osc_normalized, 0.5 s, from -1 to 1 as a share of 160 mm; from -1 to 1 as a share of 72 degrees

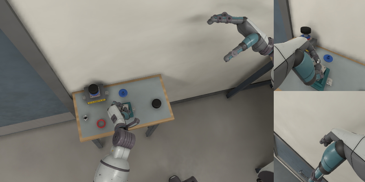R 570 -240 610, 16 99 -5, 96 -15 23, 119, tips 21 -14 152, 30 130 154, 6 130 155. L 642 99 59, 28 -57 -77, -90 -43 -1, 0, tips 24 -45 133, 27 -68 135, 9 -56 79. Camera 341 266 1284, 27 -21 -94, -48 -88 6

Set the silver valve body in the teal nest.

[0.000, 0.001, 0.000, 0.000, 0.000, 0.000, -1.00, 0.000, 0.000, 0.000, 0.000, 0.000, 0.000, 0.000, 0.000, 0.000, -0.013, -0.004, -0.014, -0.001, 0.003, 0.023, 1.00, 0.000, 0.000, 0.000, 0.000, 0.000, 0.000, 0.000, 0.000, 0.000]
